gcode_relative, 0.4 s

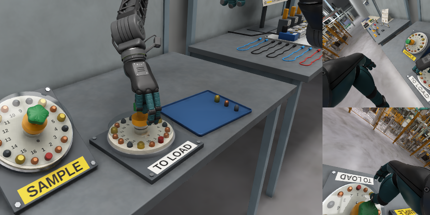R 558 -108 130, 1 0 -100, 43 90 1, 43, tips 14 26 123, 24 85 125, 6 85 125, -10 40 66. L 499 95 436, 0 0 -100, -100 0 0, 96, tips 15 12 123, 21 -106 124, 4 -106 125, -13 -107 122. Base. Camera 1038 378 507, -65 -60 -47, -68 73 1

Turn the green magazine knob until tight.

T1 G91 G1 X7.0 Y-15.0 Z-0.2 A0.0 B0.0 C0.0 S63.8
T1 M100 (thumb) -0.3 -13.8 0.2
